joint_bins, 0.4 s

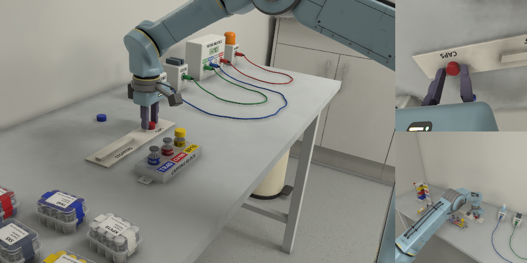R joints 7 67 9 58 -28 67 -19, 735 -37 24, -1 0 -100, -5 100 0, 30. Torso joints 527. Camera 208 689 424, 43 -80 -42, -87 -49 6

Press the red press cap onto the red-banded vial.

129 128 128 128 128 128 128 0 128
